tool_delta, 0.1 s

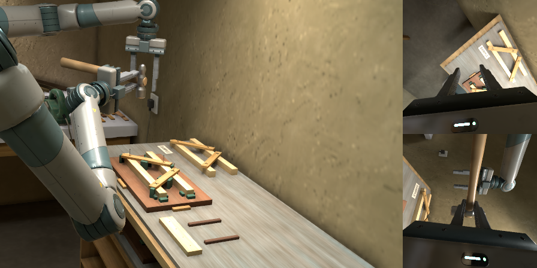R -177 289 1489, 40 -9 91, 3 -99 -11, 25. L -166 348 1668, 0 100 0, 100 0 -6, 61. Base. Camera 582, 3 29 96, 100 -9 0

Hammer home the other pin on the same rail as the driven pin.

R491347463523498500476 L498499498500500500500 B500500500
